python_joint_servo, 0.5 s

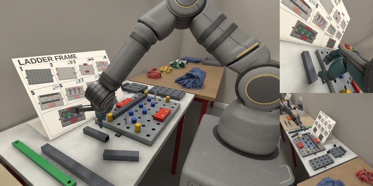R joints 3 44 32 107 92 -62 -39, 517 67 60, 14 -8 -99, 57 -81 14, 32, tips 13 17 104, 20 62 106, 6 62 106. Torso joints 592. Base. Camera 141 433 388, 46 -81 -37, -86 -50 3
arm.servo_j([0.056, 0.774, 0.552, 1.864, 1.602, -1.083, -0.686])
arm.gripper.move(0.032)
arm.move_thumb(0.013, 0.017, 0.104)
arm.move_index(0.020, 0.062, 0.106)
arm.move_middle(0.006, 0.062, 0.106)
torso.move(0.592)
base.move(0.000, 0.000, 0.000)

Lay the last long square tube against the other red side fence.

arm.servo_j([-0.234, 1.074, 0.635, 1.310, 1.981, -1.499, -0.591])
arm.gripper.move(0.033)
arm.move_thumb(0.013, 0.017, 0.105)
arm.move_middle(0.006, 0.061, 0.106)
